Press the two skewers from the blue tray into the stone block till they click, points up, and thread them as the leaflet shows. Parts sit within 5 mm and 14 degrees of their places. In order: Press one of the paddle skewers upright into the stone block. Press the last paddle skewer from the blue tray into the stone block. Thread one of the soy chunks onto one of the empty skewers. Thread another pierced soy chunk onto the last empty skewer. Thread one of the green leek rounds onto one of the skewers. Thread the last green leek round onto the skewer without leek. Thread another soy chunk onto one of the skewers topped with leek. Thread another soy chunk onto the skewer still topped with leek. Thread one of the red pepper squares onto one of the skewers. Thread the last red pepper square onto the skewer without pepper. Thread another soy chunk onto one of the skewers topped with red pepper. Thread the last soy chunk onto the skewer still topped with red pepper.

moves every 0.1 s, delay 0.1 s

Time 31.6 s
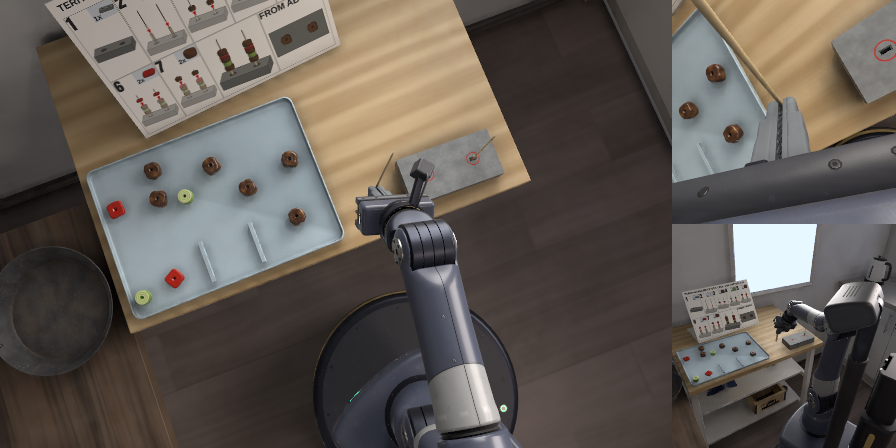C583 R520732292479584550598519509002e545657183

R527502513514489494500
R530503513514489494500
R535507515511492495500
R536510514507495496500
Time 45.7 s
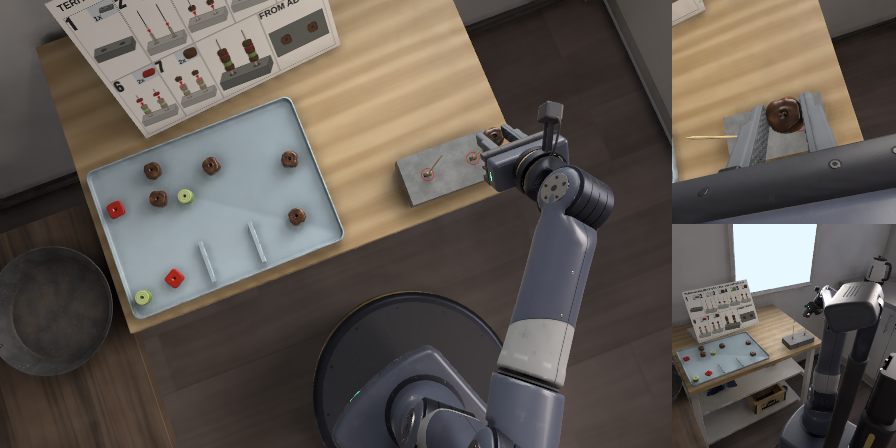C583 R565720311480579558595500532031e549658198

R500542500
R500541499
R500532499
R500522500
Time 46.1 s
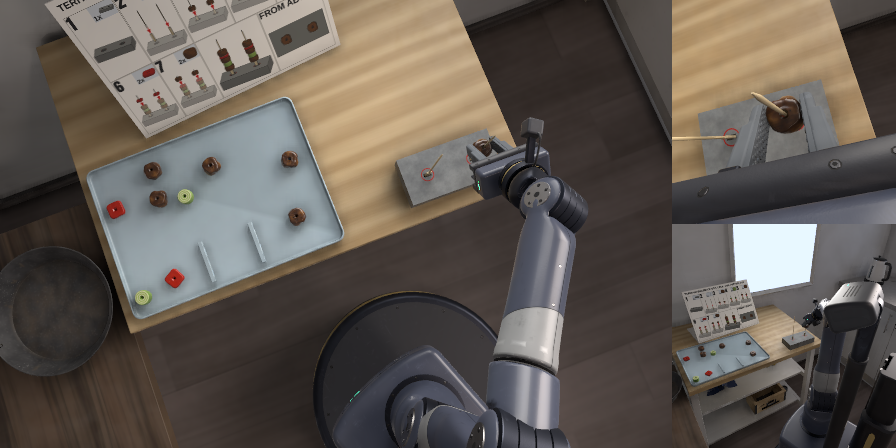C583 R565738311480579558595500532031e551659203

R500515500
R500510500
R500505499
hold
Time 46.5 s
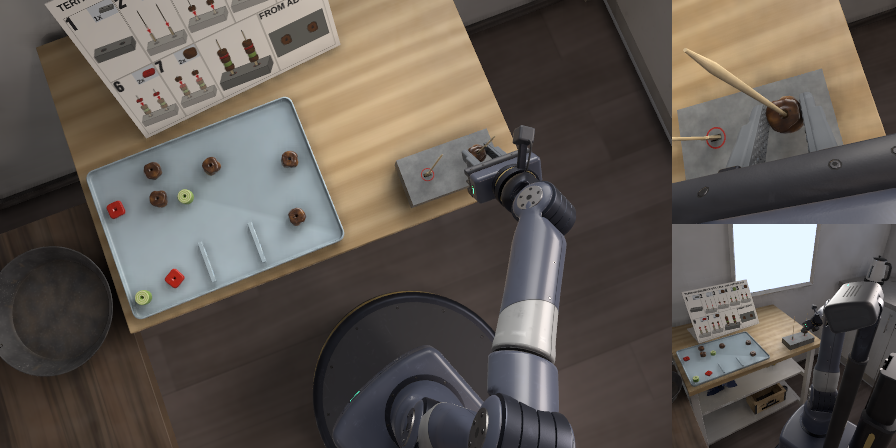C583 R565746311480579558595500532031e552660206

hold
R500500500500500500500
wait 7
R500500500500500500514
R500500500500500500509
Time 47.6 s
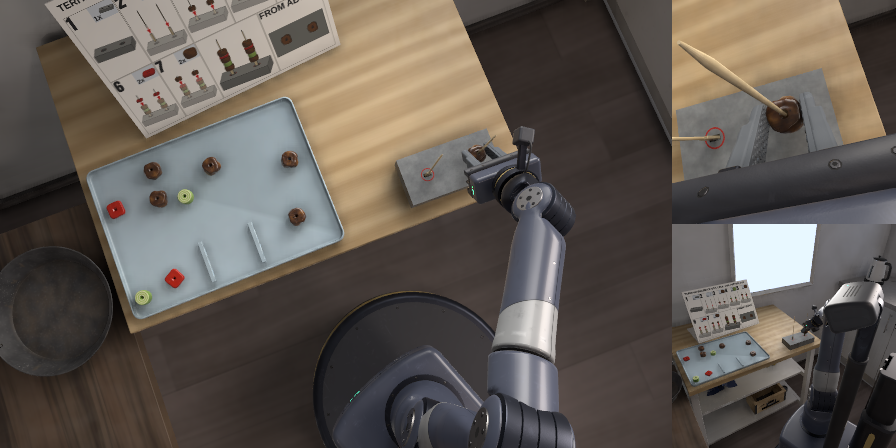C583 R565746311480578559595500532031e552660206

hold
hold
R500498499
R501494495499500500500
R502488490
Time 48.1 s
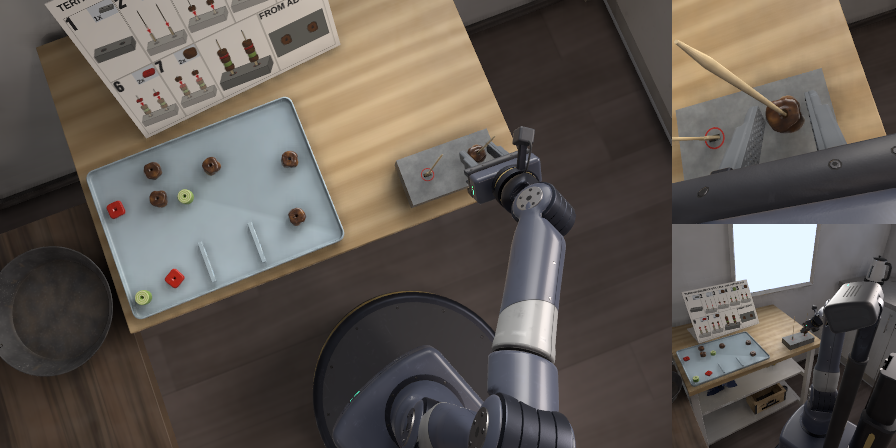C583 R565746311480578559595500532040e552660206

R501478482
R496472475500500500504
R478475473
R460486476500501500500
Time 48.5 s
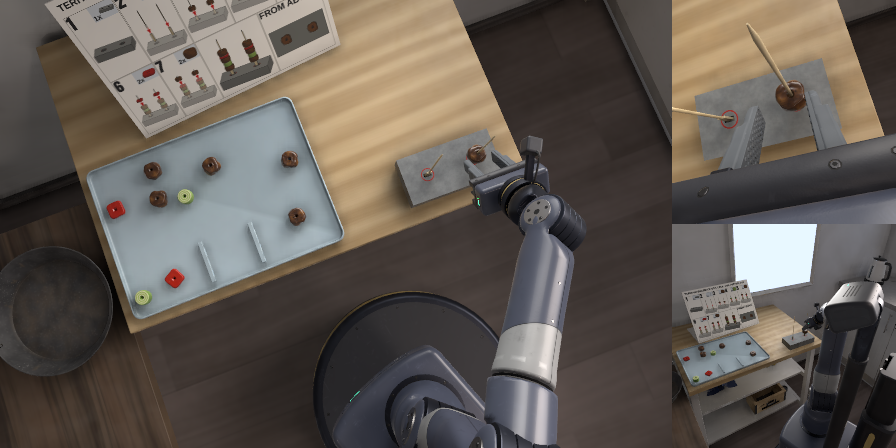C583 R565737304480579559595500532042e549658196

R450495481
R448502486500501500500
R448506489499501500500
R447507490499501500500
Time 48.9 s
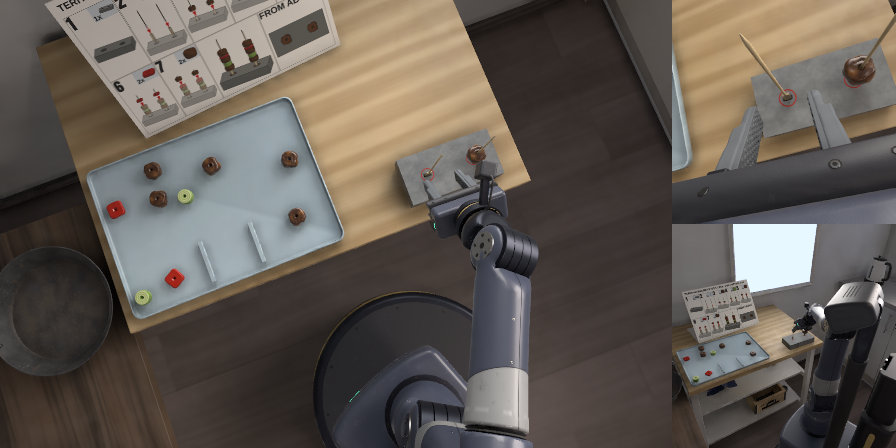C583 R548734296481579559595500531044e544657183

R446508491500501500500
R446509491500501501500
R445510491500501501500
R446511492
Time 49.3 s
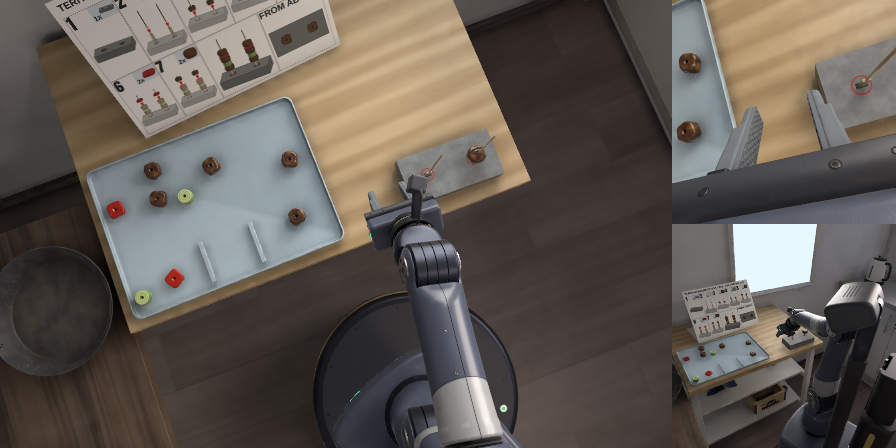C583 R524737292483579559596499529044e546657181

R446511492500501501500
R447512492
R450512492
R457511493
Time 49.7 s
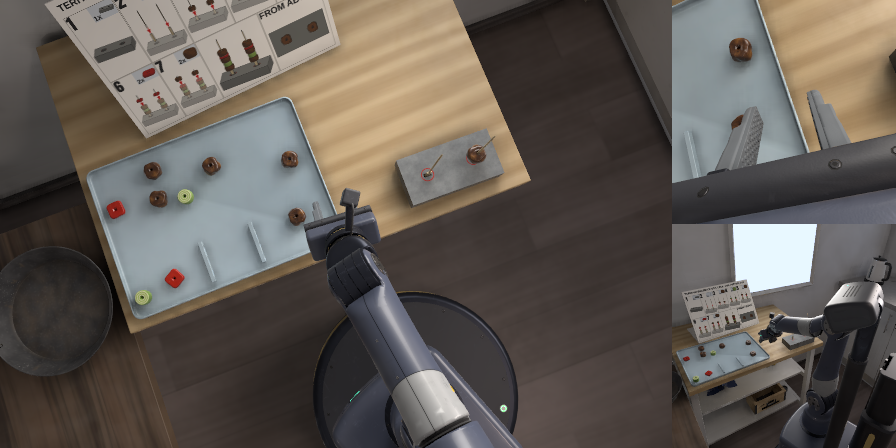C583 R497742288484579559596500527044e544657188

R470508495
R483506497
R493503499
hold
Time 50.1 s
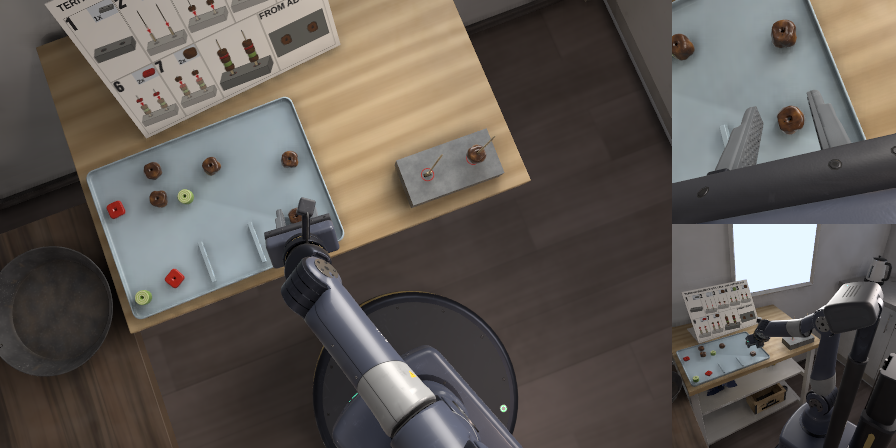C583 R483746286484579559596500527044e539658194

hold
R501499500500501500500
hold
R500501500
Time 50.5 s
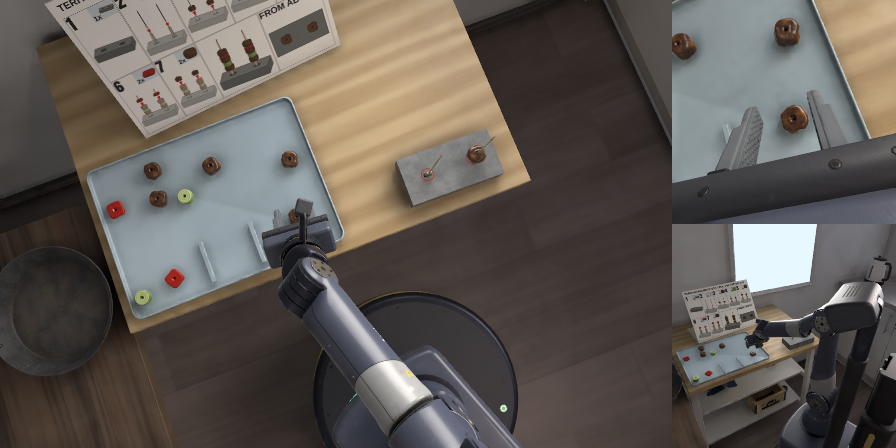C583 R483746286484579559597500526044e538658194

R500505500
R501510500
R501516500
R501520500
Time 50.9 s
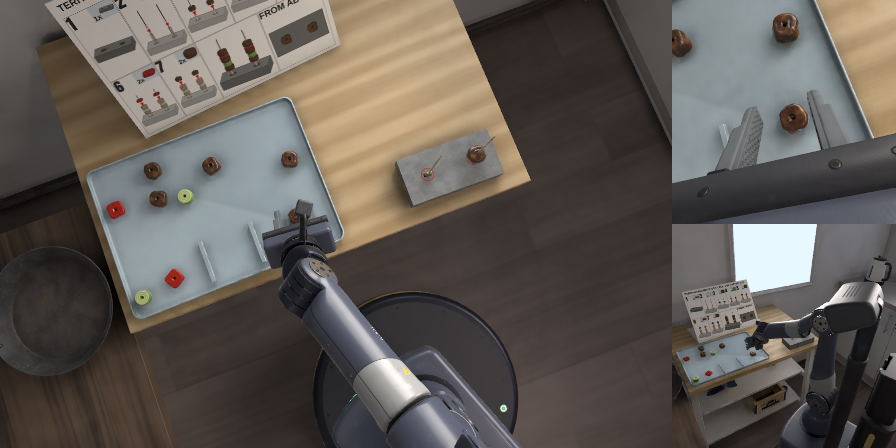C583 R483749286484579559597500526044e538658195

R501519500
R501516500
R501513500
R500509500
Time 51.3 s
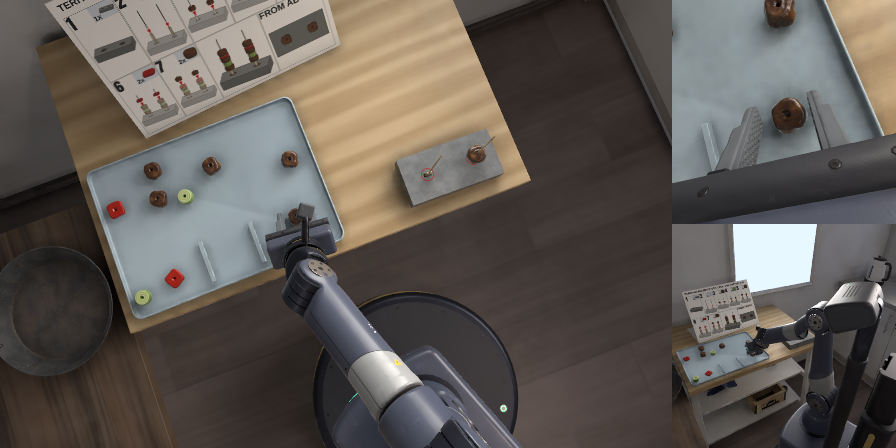C583 R483757286484579559597500526044e534659199

R500505500
hold
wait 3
R501499500
R502499500
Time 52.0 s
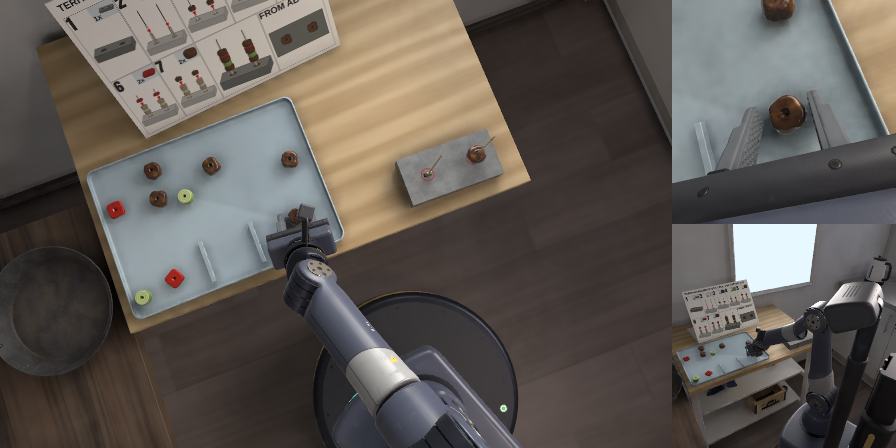C583 R483759286484579559597500526044e533659200

hold
hold
R500500500500500500484
hold
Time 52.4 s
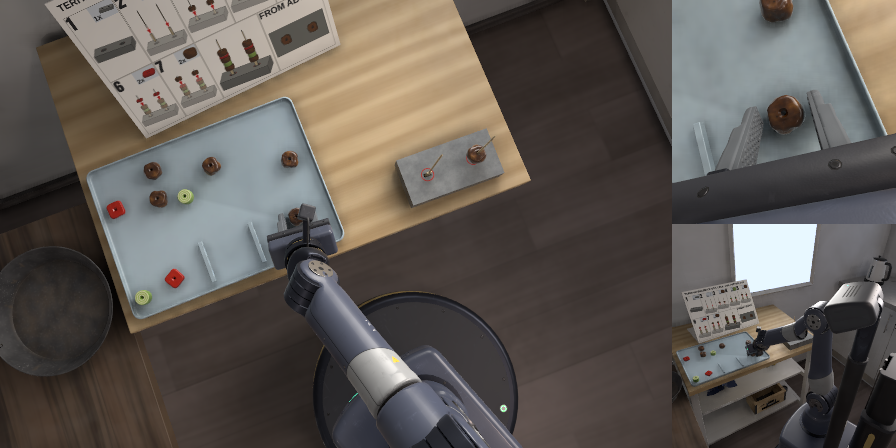C583 R483759286484579559597500526042e533659200

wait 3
R501499500500500500496
hold
hold
R500499500
R500494500
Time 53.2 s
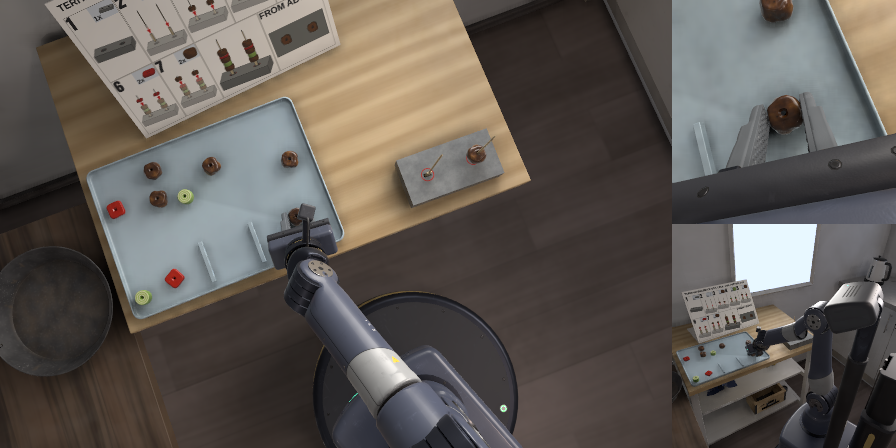C583 R483759286484579559597500526031e533659200

R501487500
R502476500
R504465501
R511458503
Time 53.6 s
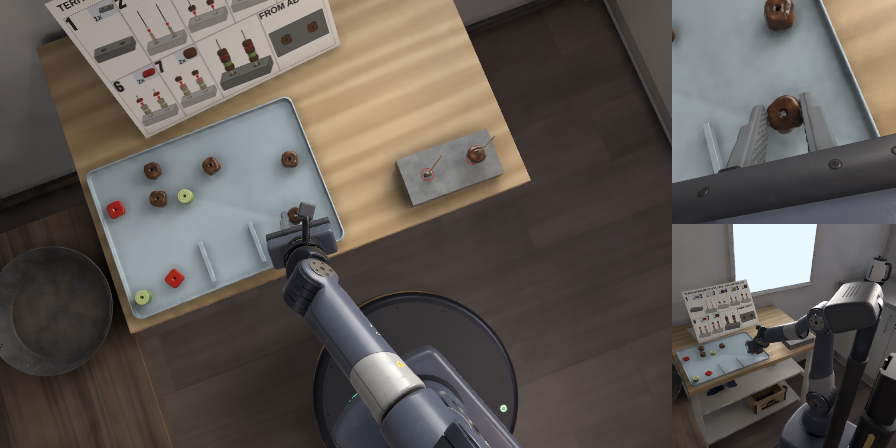C583 R483753286484579559597500526031e536658197

R519456506500499500500
R526459508
R532462510500499500500
R536465511
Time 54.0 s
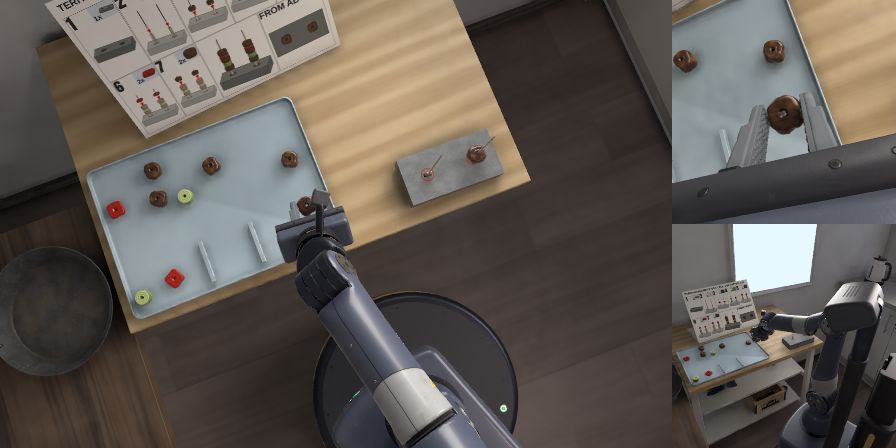C583 R491735288483579559596500527031e544657188

R538468512500499500500
R539470513
R540472513500499499500
R542475513
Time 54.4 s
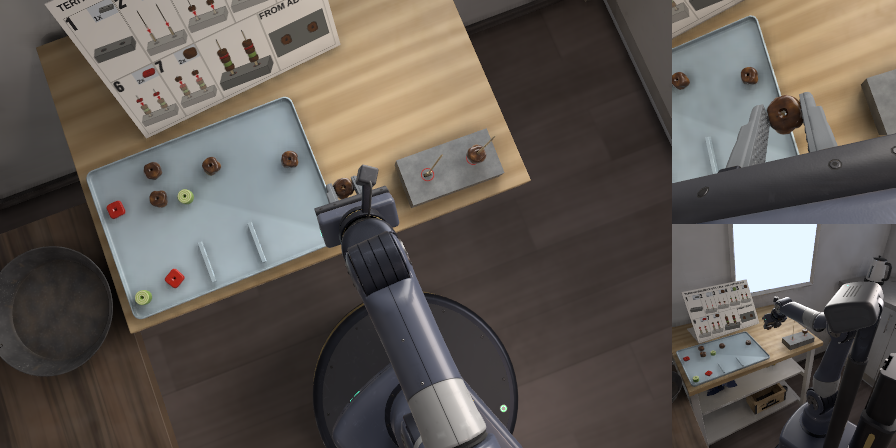C583 R507721293482579559596501529031e547657181

R544478513
R546482514500499500500
R546487515
R543493514
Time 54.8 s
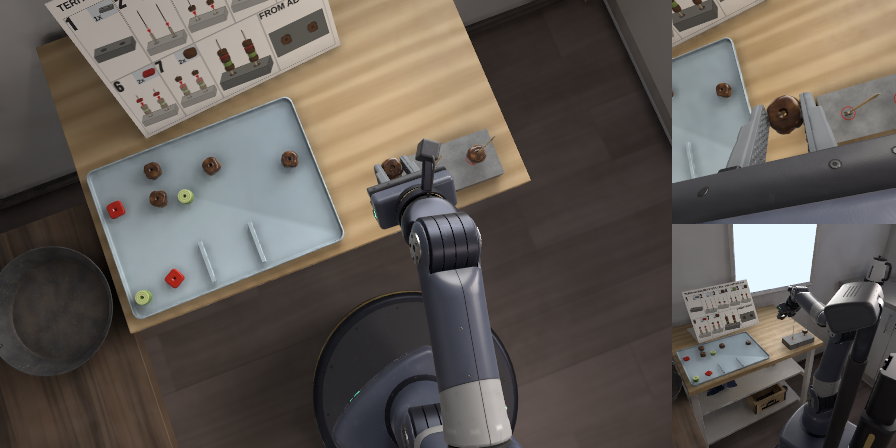C583 R526711298481579558595501531031e545657180

R537497512
R527500509
R516502505
R507501502
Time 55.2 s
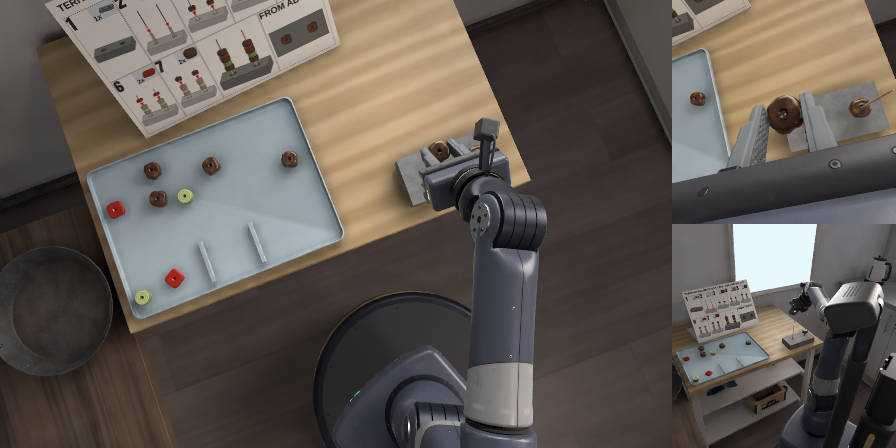C583 R542709303480579558595501531031e545657185

hold
R500500500
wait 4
R499500500
hold
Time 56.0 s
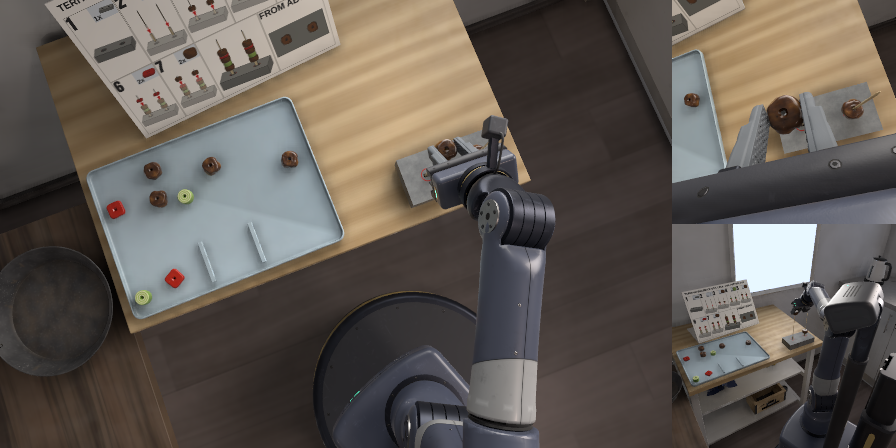C583 R544709304481579558595501531031e545657186

hold
hold
R501505500
R501510500
R500513500
